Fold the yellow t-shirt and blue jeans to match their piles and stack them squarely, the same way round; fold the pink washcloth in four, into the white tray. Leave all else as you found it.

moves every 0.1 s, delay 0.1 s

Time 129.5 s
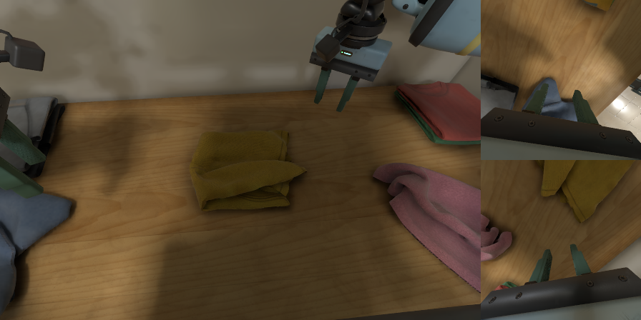C552 R545574342500600500418499557036e602528291 L430565289500600501543501410048e366525246 E495552

R503502503500517500500 L520504503499494500500
R503501503500517500500e500498500 L522504504500493500500
R502502503500517500500 L523503504500493500497
R501502503500518500500 L523503504500493500500
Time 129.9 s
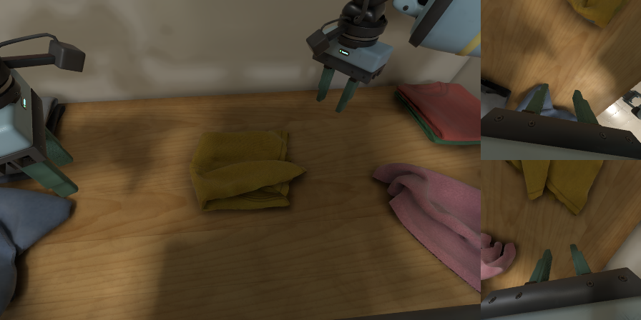C552 R546575343500600500436500577036e602528291 L439567291500600500552500415048e371524254 E495552

R501502502500518500500 L524504504500493499500
R501501502500517500500 L525505504500492499500
R501501502500517500500 L525505504500492500500
R501502502500517500500 L526504505500492500500e519494517
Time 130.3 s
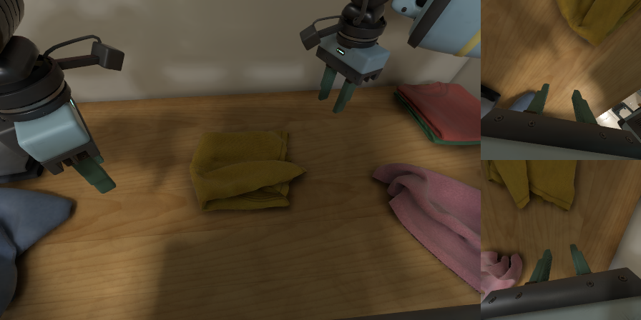C552 R547576344500600500459500591036e602528291 L450569293500600500562500421045e378523262 E495552

R500502501500517500500e500498501 L527504505500492500497
R500502501500518500500 L527504505500492500500
R500501501500518500500 L527504506500492499497
R500503501500517500500 L527505506500492499500
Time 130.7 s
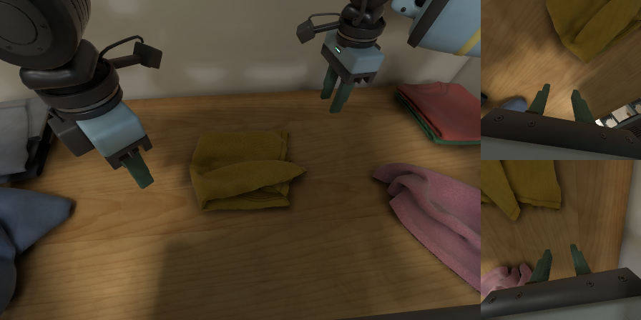C552 R547576345500600500485500599036e602527291 L462570295500600500571500429041e387521270 E495552

R500502501500517500500 L528505506500491500500
R500502500500517500500 L529505506500491500500
R500502500500517500500 L529504506501492500500
R499502499500518500500 L528504506501491500497
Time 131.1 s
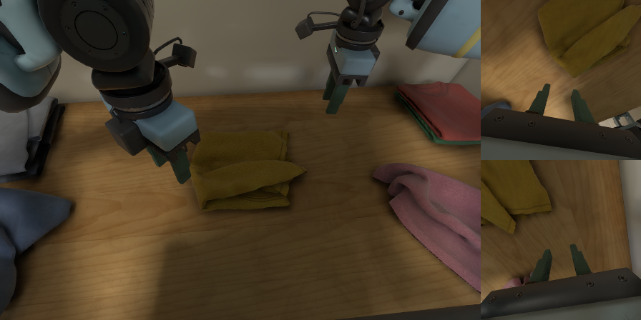C552 R547577345500600500511500599036e601528291 L474573298500600500580500439041e398521277 E495552

R497502499500518500497 L528504506502491499500e525495510
R496502499500517500500 L529503507503491499500
R495502499500517500500e498497501 L529503508503490499500
R494502499500518500500e496496500 L529503508503490499500
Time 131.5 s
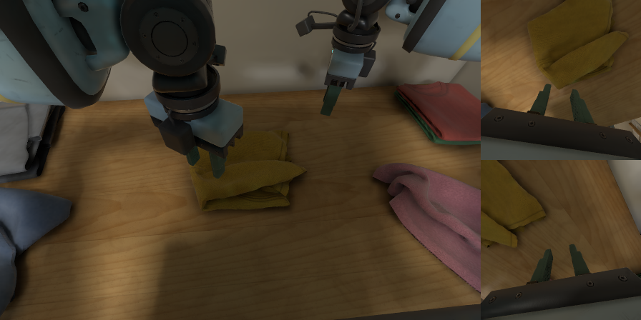C552 R545578345500600500537500593033e601528292 L487574301500600504587502451038e409519282 E495552

R493501499500518500500 L528502509503491499500
R493502499500517500500 L528502509503491499497
R492502499500517500500 L527502509503491499500
R491502498500517500500 L527503509503492499500
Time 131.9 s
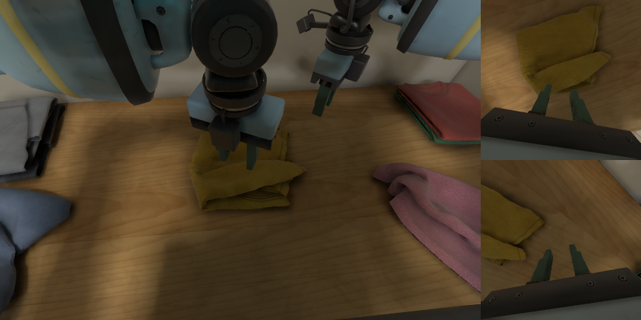C552 R542579344500600501561500579033e599527292 L499575305500600508593503465035e421519285 E495552

R490502498500517500500 L526503508503492499500
R490503498500518500500 L524503508503492500500
R490503498500518500497 L523503507503492500500e526498501
R490503497500517500500 L523504506503492499497e523498500
